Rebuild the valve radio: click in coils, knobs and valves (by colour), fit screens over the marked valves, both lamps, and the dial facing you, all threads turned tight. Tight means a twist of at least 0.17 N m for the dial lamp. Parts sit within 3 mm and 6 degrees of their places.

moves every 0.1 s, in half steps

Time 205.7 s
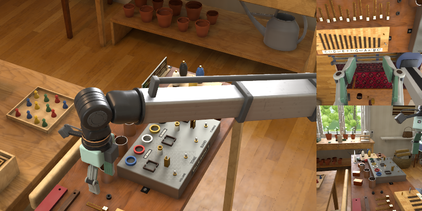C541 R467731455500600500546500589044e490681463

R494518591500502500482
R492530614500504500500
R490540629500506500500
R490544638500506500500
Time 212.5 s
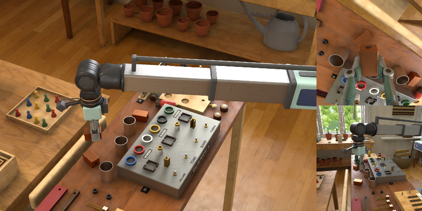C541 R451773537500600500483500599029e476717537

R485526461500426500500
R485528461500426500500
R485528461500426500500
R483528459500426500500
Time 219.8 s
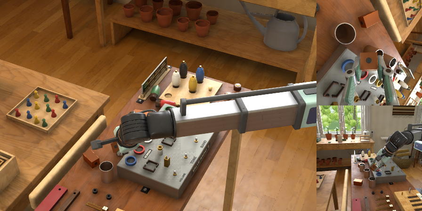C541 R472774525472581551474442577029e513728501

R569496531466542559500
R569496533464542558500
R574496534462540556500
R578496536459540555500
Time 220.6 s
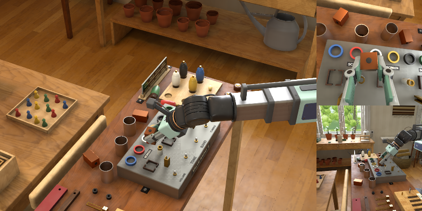C541 R498773537442574535538486591029e556731520

R583508539479516522500
R564512530489510513500
R538510517495504505500
hold
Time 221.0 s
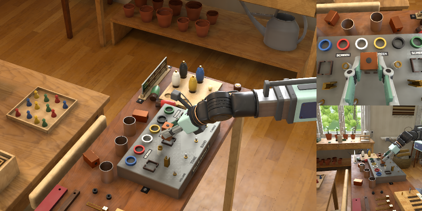C541 R510774543437571533546500589029e571733526

R505502503
hold
hold
R498508501
R497514503
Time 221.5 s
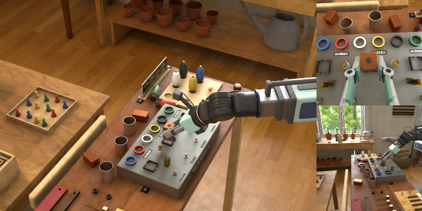C541 R511775543437571533546500589029e571734526

R497518503
R499516502
R500518500
R500520500
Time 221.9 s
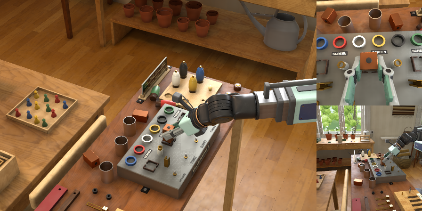C541 R510777543437571533546500589029e571736526

R500524500
R498522501
R498520501
R496524501
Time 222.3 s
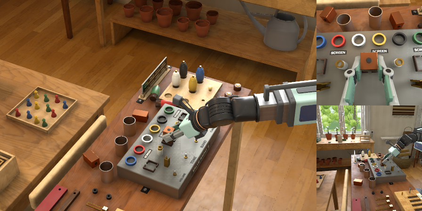C541 R510780543436570533546500589029e571738526

R496524501
hold
hold
R498512501
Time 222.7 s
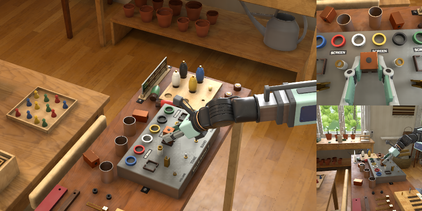C541 R510780543436569533546500589029e571738526

R500504500499500496510
R500502500499500496509
hold
hold
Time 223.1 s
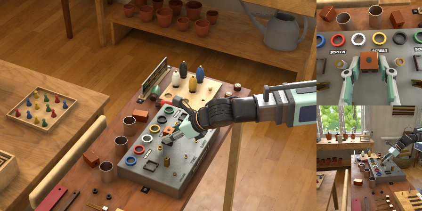C541 R510780543437570533546500589038e571738526

R500494500
R500480500
R498458501
R496434507
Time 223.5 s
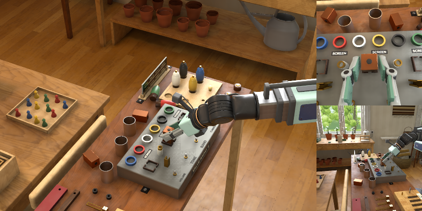C541 R510776543437570533546500589038e571736526

R491424519498500499500
R473444553498496492500
R453476586496492487500
R438508613494486479500
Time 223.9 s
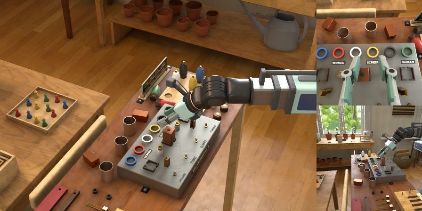C541 R505768552440574530544499590038e567727532

R435524624491480475503
R435534626488478472500
R438542623488476472500
R442554612489478474500
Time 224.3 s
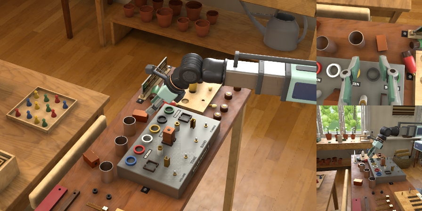C541 R495774572449584518532499595041e551726554

R450562597492482479500
R463562568494488487500
R478556541
R491538519
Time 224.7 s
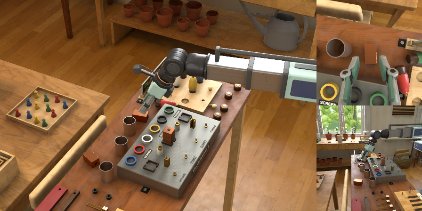C541 R489783583454588512525500597041e539732569

R498520507
hold
hold
hold
R498510501499500498500
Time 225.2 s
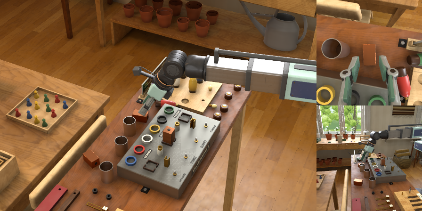C541 R489785584454588512525500597041e539734570

R496522501499502498500
R496536501
R498546501
R498546501
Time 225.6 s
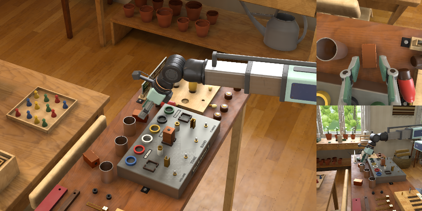C541 R488791584455588512526500596041e538738570

R500544500
R500532500
R500520500
hold
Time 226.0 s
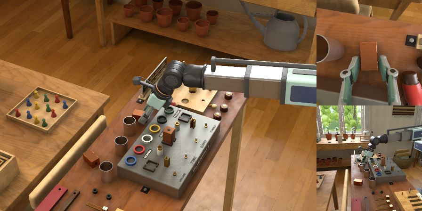C541 R488796584455588512526500596041e538743570

hold
R500502500
R500500500500500500460
hold
R500500500
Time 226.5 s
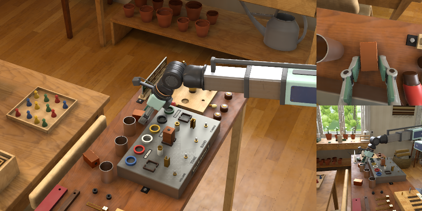C541 R488796584455588512526500596031e538743570

hold
hold
hold
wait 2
R500480500502498499500
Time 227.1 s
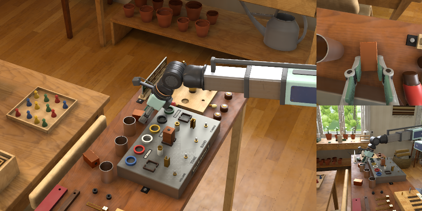C541 R488796584455588512526500596029e538743570

R501456498504494501500
R501426489515480500500
R502410479525464501500
R503410466536450503500
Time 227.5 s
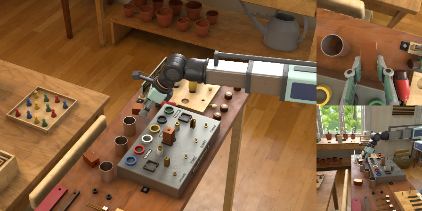C541 R488785582453587514514492599029e539736568

R505422457542442501500
R505440451546440500500
R505454449548438499500
R505468445548440499500
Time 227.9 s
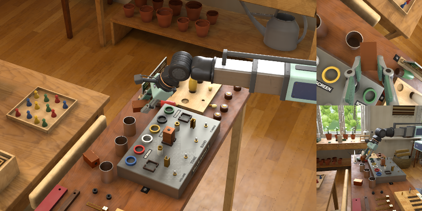C541 R489776575448584518486470594029e543728560

R506476446549440499500
R506482446549442499500
R507486448551442496500
R507492448553442496500
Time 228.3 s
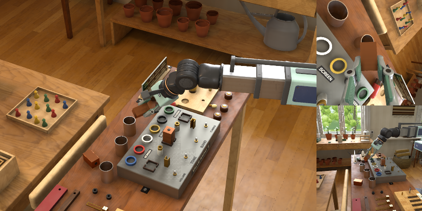C541 R490772566442578523454444569029e548728550

R507494448554444493500
R505496449554444493500
R505496449556446493500
R505498451556448493500
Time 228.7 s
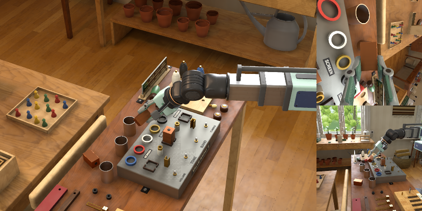C541 R491771557436572528435431532029e552730541

R507498450558448492500
R505496451558450490500
R505496449559450490500
R505496449559452490500
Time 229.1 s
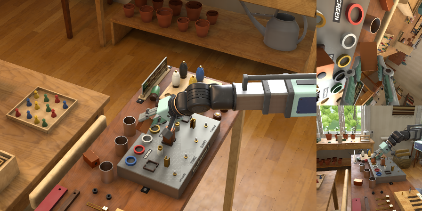C541 R492771549432566532429431489029e556732533

R506498446561454489500
R508496446561454487500
R507496444563456487500
R507496442563458487500
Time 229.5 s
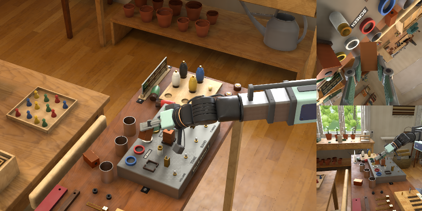C541 R493770542428560535431444453029e559735524

R506496438565458486500
R508498431564460484500
R508498425564462484500
R512502414562466485500
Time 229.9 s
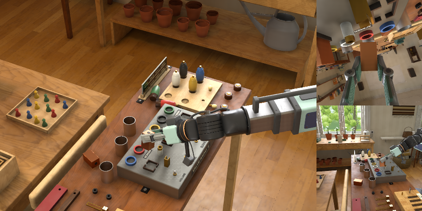C541 R494770529424551539444476421029e562738513

R512506408556470487500
R511514418540478489500
R507522436525486493500
R504518464
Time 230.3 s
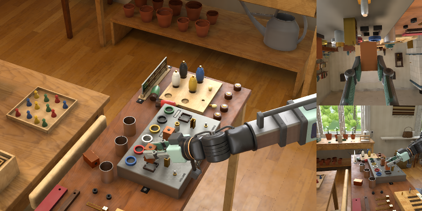C541 R496772517422547541453499412029e564742501

R501512481
R500504494
hold
hold
R500506500500498500500
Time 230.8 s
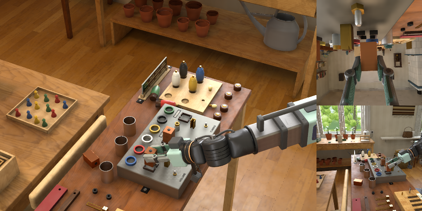C541 R496773515421547541454500411029e564743499

R501512502
R501516502
R501516502
R500518500
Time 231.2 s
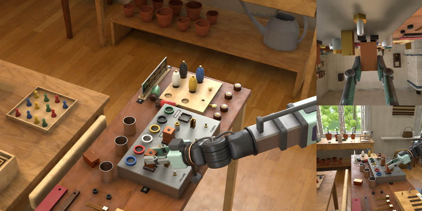C541 R496775515421547540455500411029e565745500

R498520501
R498522501
R498524501
R498520501
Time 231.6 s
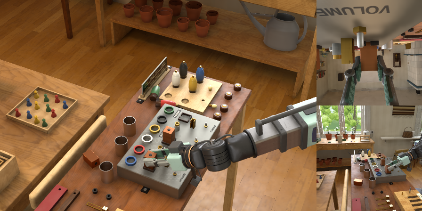C541 R496778515421546540455500411029e564748500

R498522501
R498522501
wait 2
R498512501
R500504500499500496510
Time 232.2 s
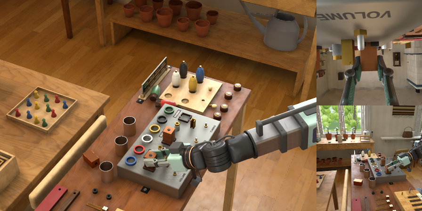C541 R496778515420545540455500411029e565749500

R500502500
hold
hold
hold
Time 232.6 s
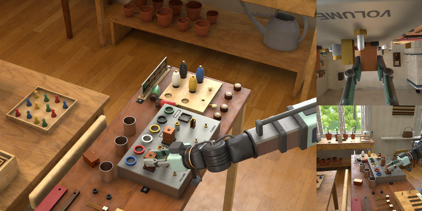C541 R496778515420545540455500411029e565748500

hold
R500496500
R500480500
R498460501
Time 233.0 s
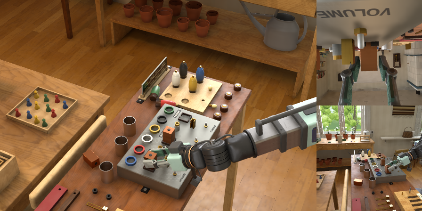C541 R496778515421546540455500411039e565747500

R483440505499502498500
R462436513497504497500
R425456523491508490500
R399484532485514483500
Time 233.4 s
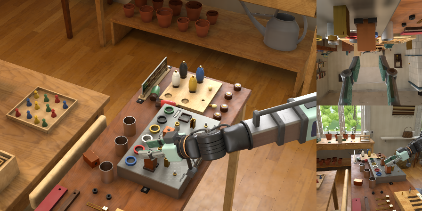C541 R491768517423549541453499412039e559739501

R387508535479520477500
R391520534476524473500
R401522531476526473500
R405522530477528471500
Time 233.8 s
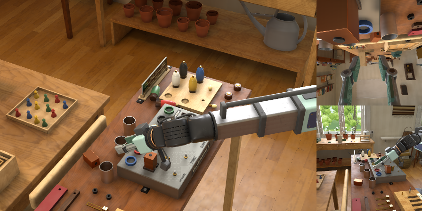C541 R474770522435563542443496418039e535733504

R405526530479528470500
R402532529480530472500
R403544531483528476500
R408554527488524478500
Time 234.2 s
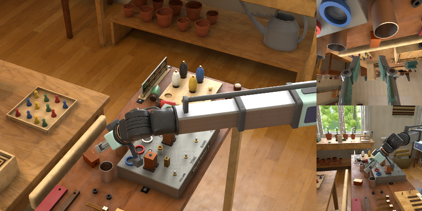C541 R458775527453577543430497429039e509731507

R430558523491518484500
R454554515
R479538508
hold
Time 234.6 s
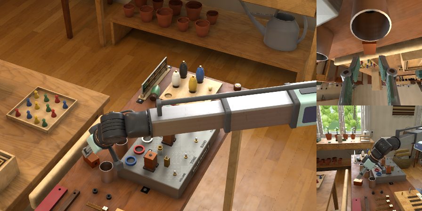C541 R448784530463582544424500435039e495736509

R498508501
hold
hold
R498522501
R498544501
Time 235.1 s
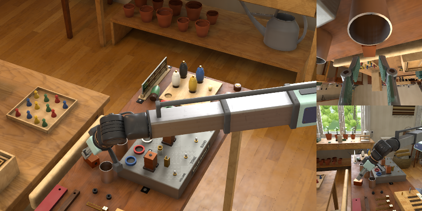C541 R448785530462582544424500435039e494738509

R496560501
R498558501
R500542500
R500526500
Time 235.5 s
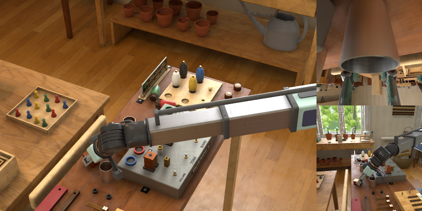C541 R448794531462582544424500435039e494746509

hold
hold
hold
R500500500500500500461
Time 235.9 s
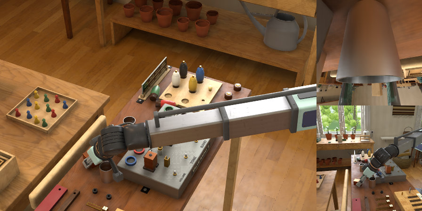C541 R448796531462582544424500435039e494747509

hold
hold
hold
hold
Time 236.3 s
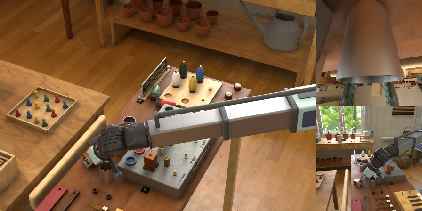C541 R448796531462582544424500435029e494747509

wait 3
R500482500
R500460500
R500432500
R502412499
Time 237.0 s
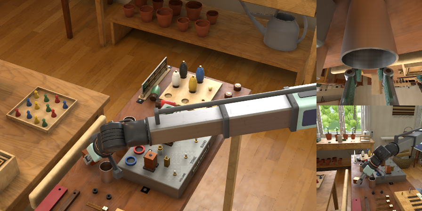C541 R448791530462582544424500435029e494743509

R502398501
R505392503498502501500
R515386508488506503500
R530384517479510506500
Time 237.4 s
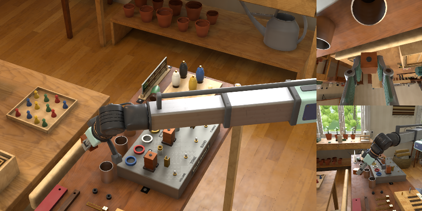C541 R448774531462582543423498436029e495728510

R559402534463516508500
R584428548449522512500
R598462554439528513500
R600488555433530512500
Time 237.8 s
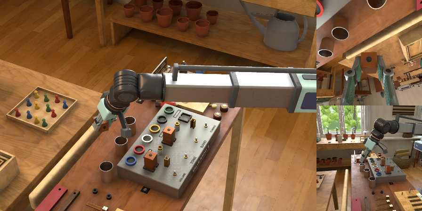C541 R458761536462588529419483445029e506713524

R597506552429532507500
R590514550429532505500
R586516547428534501500
R583516544429534499500
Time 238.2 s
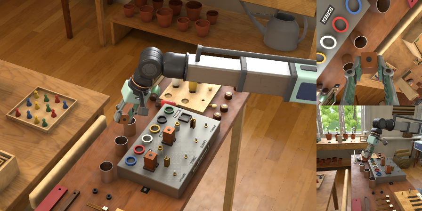C541 R475762545460592497412460475029e522713545

R583516544428534495500
R583514544429532492500
R585516545428530489500
R585516545428530487500
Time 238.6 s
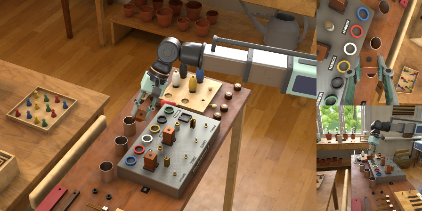C541 R488765553460586468409460508029e535718565

R590516548429528482500
R595516551430526480500
R603518557432524477500
R610520561436520478500
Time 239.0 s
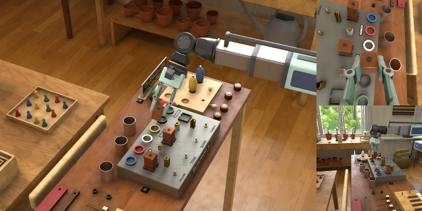C541 R503768561461572443409479535029e549727584

R609522563447516479500
R601524559460512484500
R581526546476506490500
R559526534488504493500
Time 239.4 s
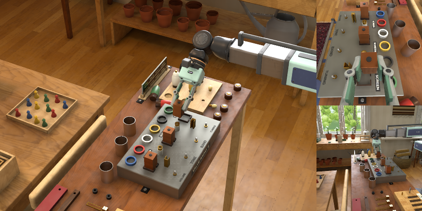C541 R520771570462559429411498546029e563737598

R534520518495500497500
hold
hold
hold
